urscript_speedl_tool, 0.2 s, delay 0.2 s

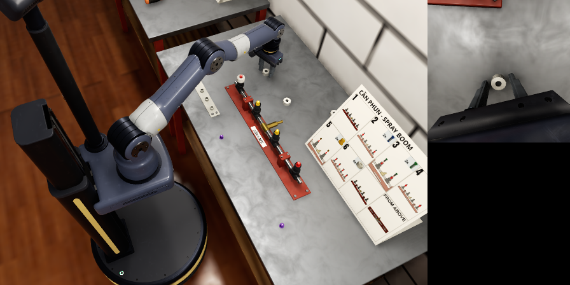R 224 1113 1084, 0 100 0, -69 0 73, 46. Base. Camera 1130, 0 84 54, 100 0 0

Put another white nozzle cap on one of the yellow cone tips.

speedl(in_tool([0.001, 0.001, 0.001, -0.03, -0.02, 0.00]), a=5)
rq_move(216)
set_base([0.000, 0.000, 0.00])
